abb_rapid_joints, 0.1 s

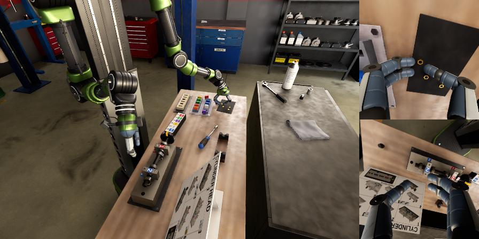R joints -7 -7 125 -26 -87 -144, 448 -220 1110, 0 0 -100, -82 57 0, 35, tips 0 -27 146, 12 25 147, -12 25 147. L joints 75 7 57 43 -42 108, 242 621 806, 0 0 -100, 87 50 0, 16, tips 0 17 130, 12 -16 131, -12 -16 131. Torso joints 838. Base. Camera 907 -402 1599, -59 52 -62, 68 73 -2
T_ROB_R: MoveAbsJ [-7.4,-7.0,125.4,-25.6,-87.0,-143.5], vmax, fine, tool0;
T_ROB_R: g_MoveTo 34.5;
T_ROB_R: Set_thumb [0.0,-26.6,145.6];
T_ROB_R: Set_index [11.5,25.1,146.7];
T_ROB_R: Set_middle [-11.5,25.0,146.7];
T_ROB_L: MoveAbsJ [74.7,7.4,56.6,43.0,-41.8,107.9], vmax, fine, tool0;
T_ROB_L: g_MoveTo 15.9;
T_ROB_L: Set_thumb [0.0,17.1,129.6];
T_ROB_L: Set_index [11.5,-15.9,130.8];
T_ROB_L: Set_middle [-11.5,-15.8,130.5];
Set_torso [838.5];
Set_base [0.0,0.0,0.0];

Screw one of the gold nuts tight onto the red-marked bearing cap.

T_ROB_R: g_MoveTo 34.8;
T_ROB_R: Set_thumb [0.0,-27.1,145.8];
T_ROB_R: Set_index [11.5,25.2,146.6];
T_ROB_R: Set_middle [-11.5,25.1,146.6];
T_ROB_L: MoveAbsJ [74.8,7.7,56.0,43.2,-41.6,107.6], vmax, fine, tool0;
T_ROB_L: g_MoveTo 15.7;
T_ROB_L: Set_thumb [0.0,17.3,129.7];
T_ROB_L: Set_index [11.5,-15.6,131.1];
T_ROB_L: Set_middle [-11.5,-15.8,131.2];
Set_base [-0.1,0.2,0.0];
